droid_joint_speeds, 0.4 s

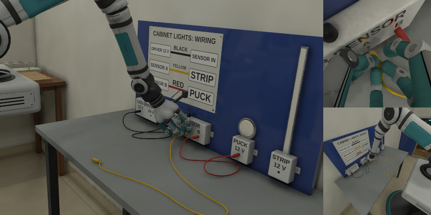R joints 0 52 103 60 -21 113, 711 -77 859, 56 -31 -77, -83 -15 -54, 7, tips 0 -10 144, 26 -9 147, 10 8 145, -8 9 146, -27 -9 147. Torso joints 752. Base. Camera -113 -912 1301, 62 73 -29, 77 -64 5

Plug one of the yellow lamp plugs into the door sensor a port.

[0.00, 0.01, -0.01, 0.01, 0.00, -0.01, 1.00, 0.000, 0.000, 0.000, 0.000, 0.000, 0.000, -0.002, -0.002, -0.002, -0.001, -0.003, -0.001, 0.000, 0.000, 0.000, 0.000, 0.000, 0.000, 0.000]
